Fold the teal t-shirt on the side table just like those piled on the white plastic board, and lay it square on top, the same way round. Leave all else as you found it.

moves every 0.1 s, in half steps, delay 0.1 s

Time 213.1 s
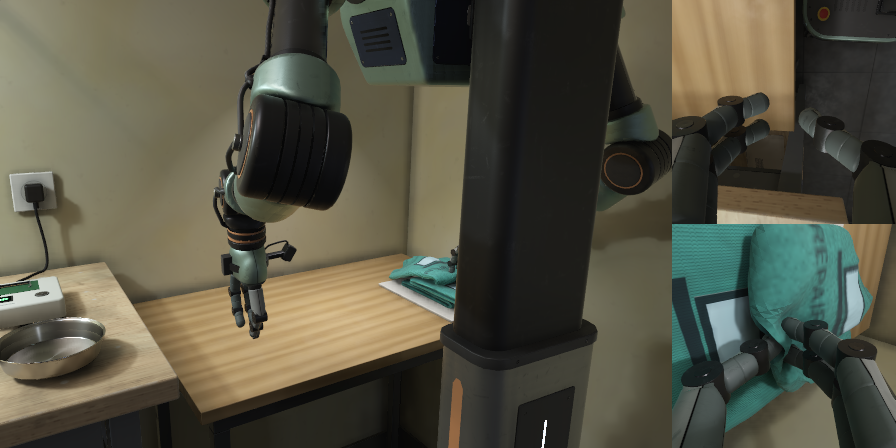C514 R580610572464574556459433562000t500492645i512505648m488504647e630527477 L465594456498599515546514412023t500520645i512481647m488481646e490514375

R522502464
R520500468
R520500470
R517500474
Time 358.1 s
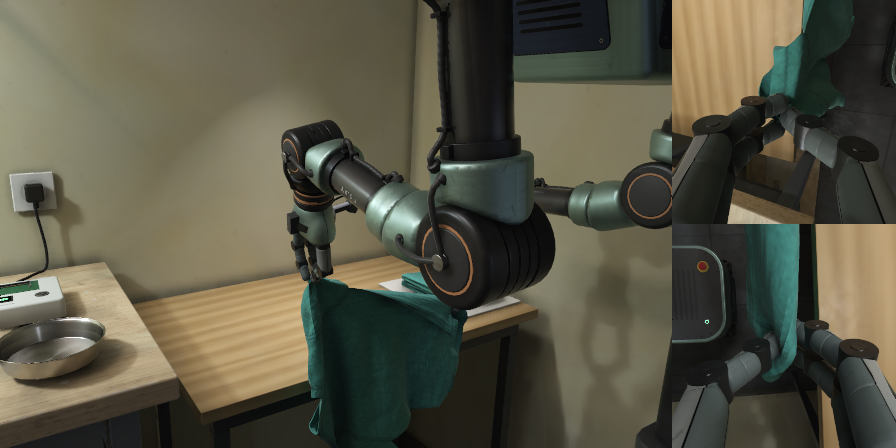C514 R560602499464592487448491585000t500492646i512506647m488506648e621534439 L491572457498591542548537421000t500505646i512495648m488494647e534534367

hold
Lm500524487
hold
hold
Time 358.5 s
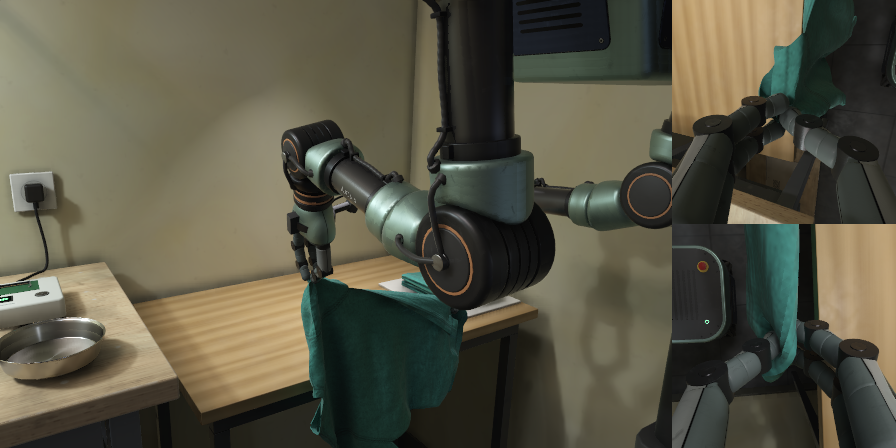C514 R560602499464592487448491585000t500492646i512506647m488506648e621534439 L491572457498591542548537421000t500505646i512496648m488494647e534534367

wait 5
R502508498e500508502 L500506496e496510500
R502524498e500524502 L500522496e496526500
R500540498e500540502 L500540498e498540500
R500550500e498546504 L500550498e498546500
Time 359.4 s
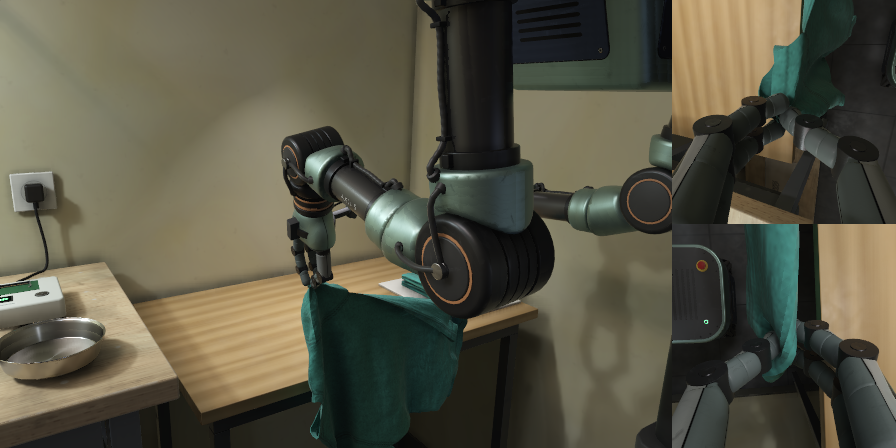C514 R560606499464592487448491585000t500492646i512506647m488506648e621536439 L491575457498591542548537421000t500505646i512496648m488494647e534536367

R500550500e498544504 L500550500e498546500
R502544498e500544502 L500544498e498546500
R502530498e502544498 L500530498e498544502
hold
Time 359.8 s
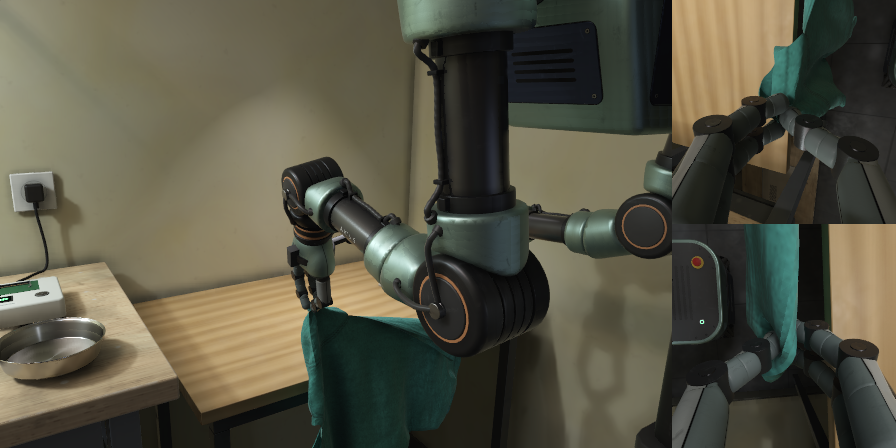C514 R560616499464592487448491585000t500492646i512506647m488506648e621548439 L491586457498591542548537421000t500505646i512496648m488494647e534548366

hold
hold
hold
hold
hold
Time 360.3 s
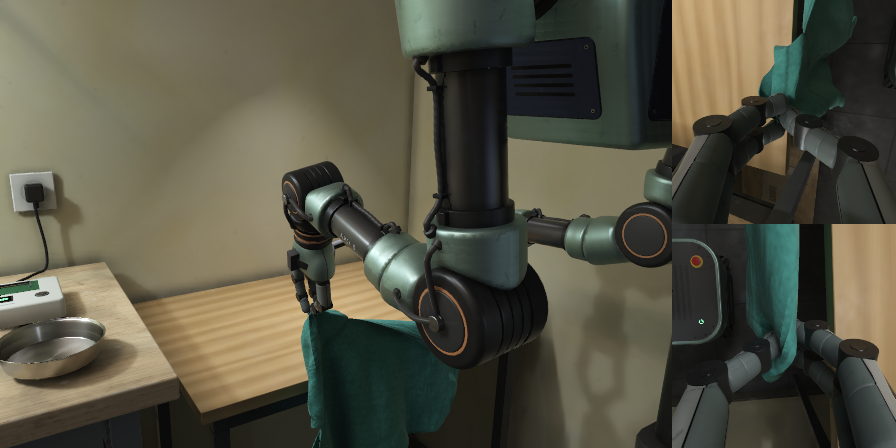C514 R560617499464592487448491585000t500492646i512506647m488506648e621549439 L491586457498591542548538421000t500505646i512496648m488494647e534549367

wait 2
B501500500
B507500500
B519500501
B533501502
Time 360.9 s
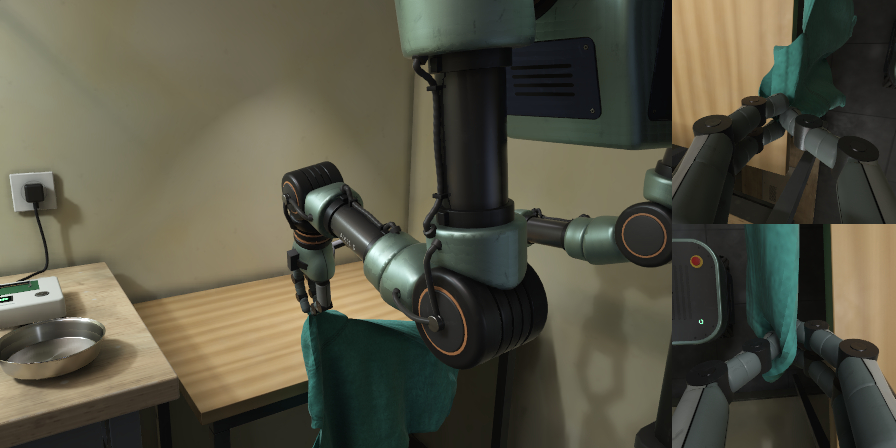C514 R559616500464592488448491585000t500492646i512506647m488506648e619549442 L491586458498591542548538421000t500505646i512496648m488494647e533549369

B545501503
B555501504
B560501504
B564501504
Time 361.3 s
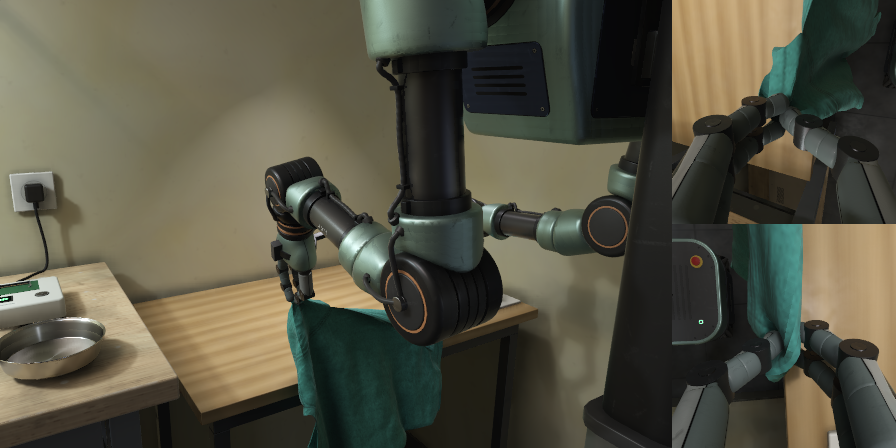C514 R548617517464592487447491585000t500492646i512506647m488506648e607549460 L480586474498591542549538421000t500505646i512496648m488494647e522549387

B564501504
B562501504
B557501504
B548501503
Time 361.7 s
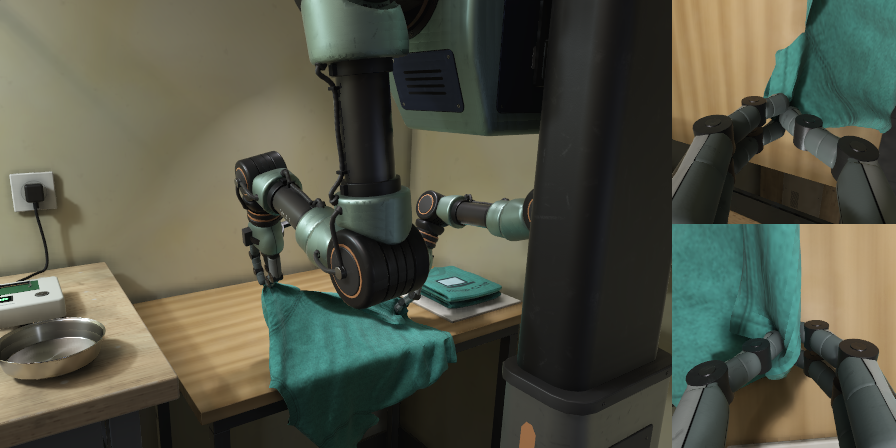C514 R534617536464592486446491584000t500492646i512506647m488506648e596549477 L467586493498591542550537422000t500505646i512496648m488494647e511549403

B539500503
B526500502
B514500501
L505496494
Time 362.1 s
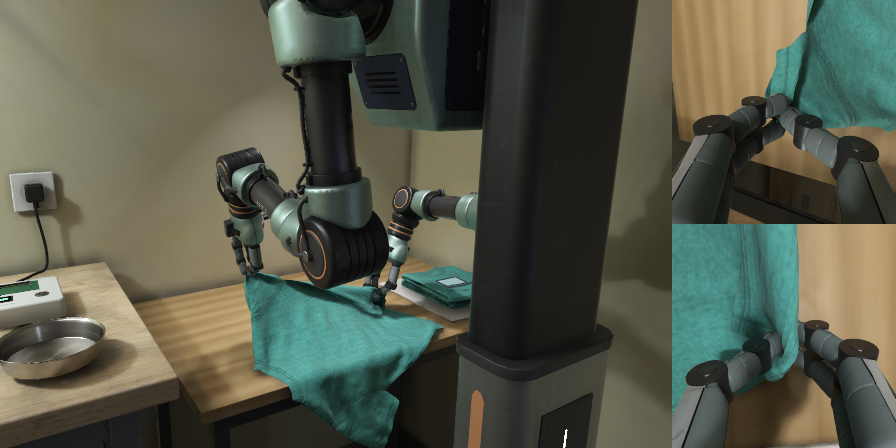C514 R523617551464592486446492584000t500492646i512506647m488506648e587549492 L456587507497591542551537422000t500505646i512496648m488494647e502549417

hold
hold
hold
hold
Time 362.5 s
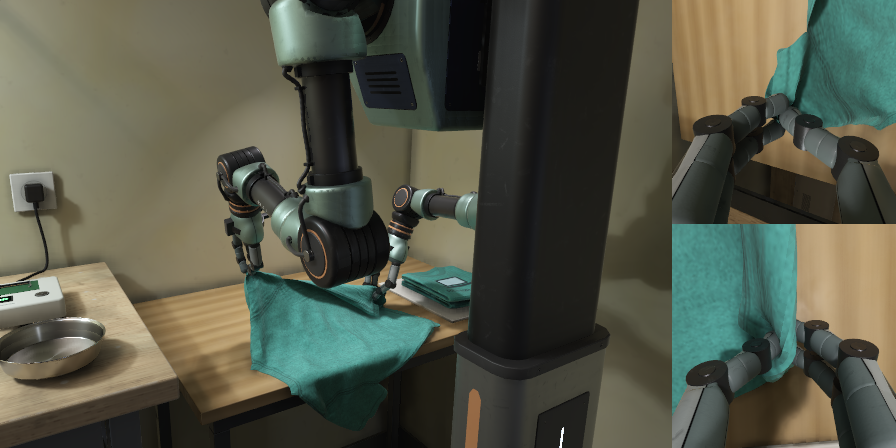C514 R524616550464592486446491584000t500492646i512506647m488506648e587549492 L457586506497591542550538422000t500505646i512496648m488494647e503549417

hold
hold
hold
L502498496
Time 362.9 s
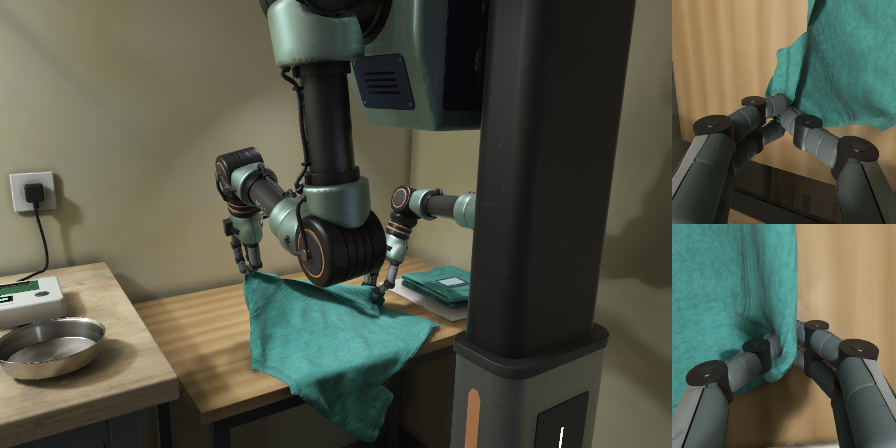C514 R524617551464592486446491584000t500492646i512506647m488506648e586549492 L457587507497591542550537422000t500505646i512496648m488494647e502549418

R500498498
L500498500
hold
Lt500475485i500521489m500520490
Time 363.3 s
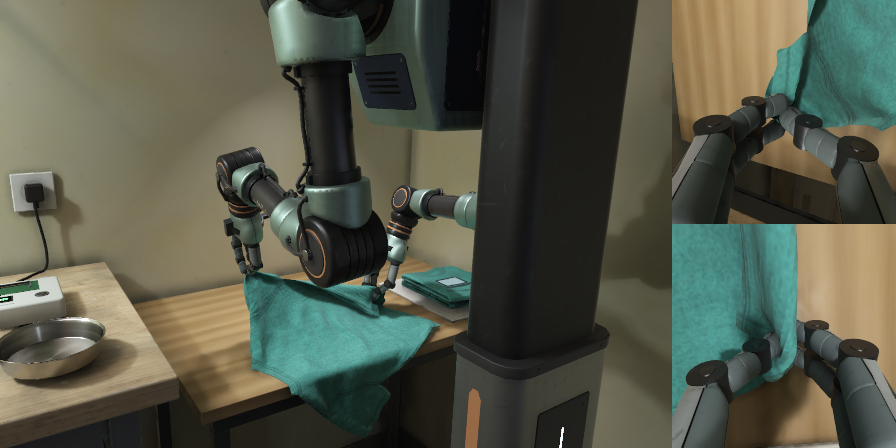C514 R524617551464592486446491584000t500492646i512506647m488506648e586549492 L457587507497591542550537422000t500505646i512496648m488494647e502549418

Lt500481490i500516492m500515493
Lt500485492i500513493m500512494
hold
hold
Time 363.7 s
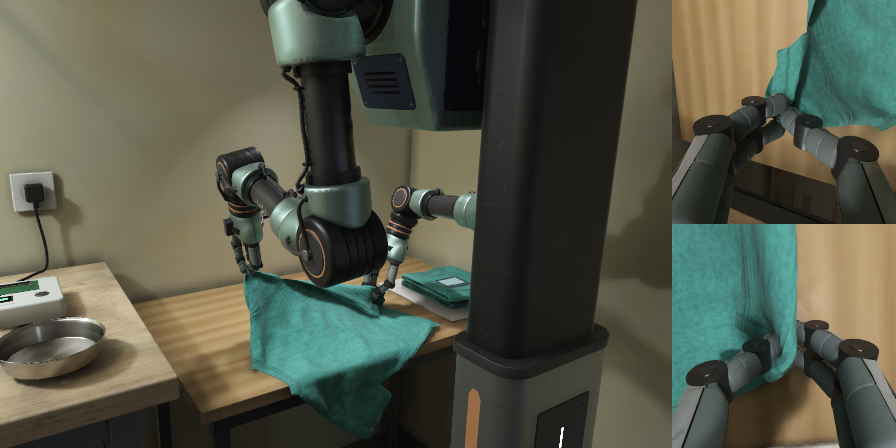C514 R524617551464592486446491584000t500492646i512506647m488506648e586549492 L457586507497591542550538422000t500506646i512495648m488494647e502549418

hold
hold
hold
hold
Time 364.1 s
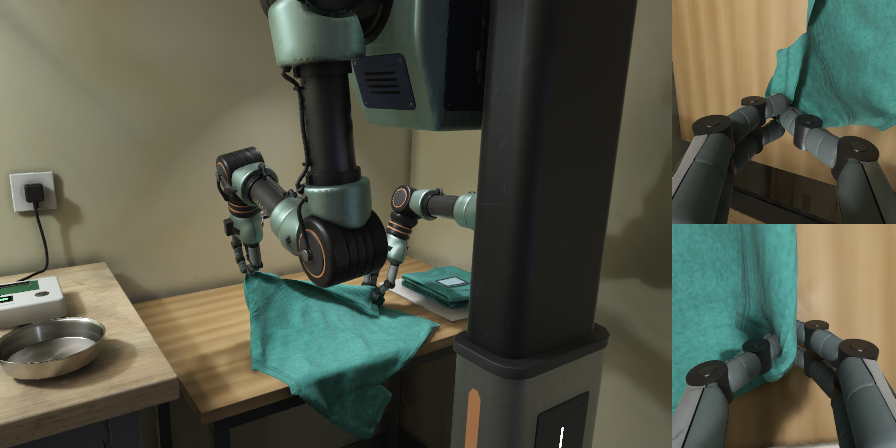C514 R524617551464592486446491584000t500492646i512506647m488506648e586549492 L457586507497591542550537422000t500505646i512495648m488494647e502549418

hold
hold
hold
hold
hold
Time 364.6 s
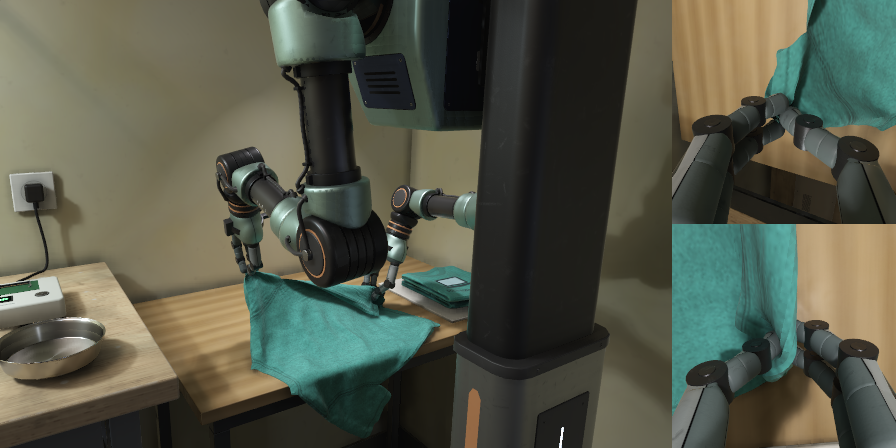C514 R524617551464592486446491584000t500492646i512505647m488506648e586549492 L457586507497591542550537422000t500505646i512495648m488494647e502549418

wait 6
B501500500
B509500500
B524499500
Lt500483492i500515493m500513494 B540498500
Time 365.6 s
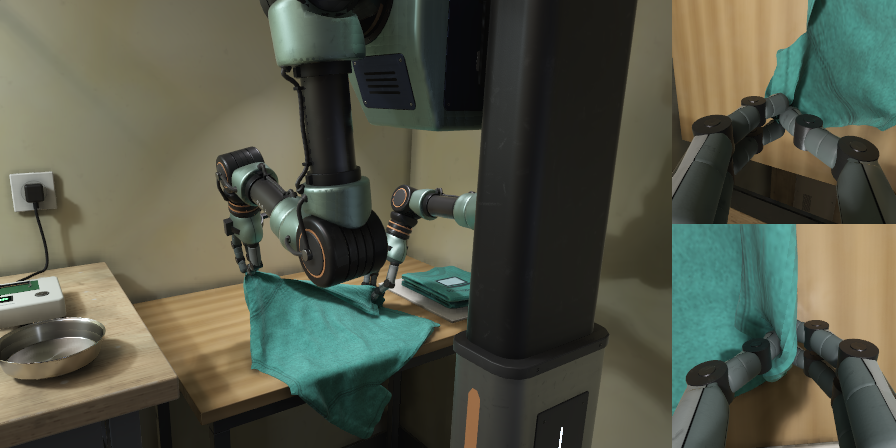C514 R523617551464592486446491584000t500492646i512506647m488506648e586549493 L457586507497591542550538422000t500505646i512495648m488494647e502549419

B549498500
B548498500
Lt500485492i500514493 B537498500
Lm500513494 B520499500
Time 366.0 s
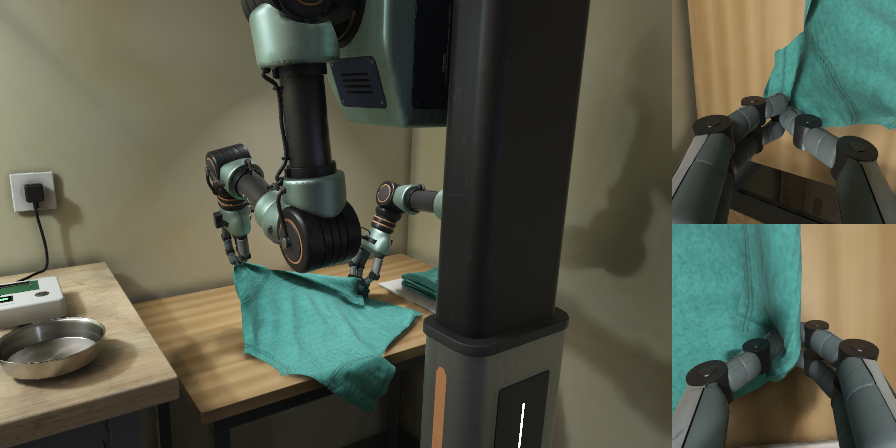C514 R513617570464592486446492584000t500492646i512506647m488506648e575549512 L446587526497591541551537422000t500505646i512495648m488493647e491549438

Lt500484492
R510490485 Lt500485492
hold
hold
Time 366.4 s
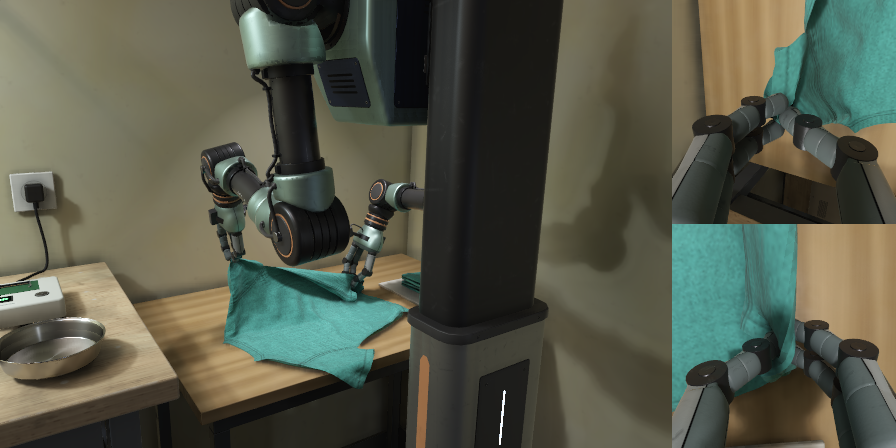C514 R513616570464592487446491583000t500492646i512505647m488506648e575549512 L446586526497591542550538422000t500505646i512495648m488493647e491549438

hold
hold
hold
hold
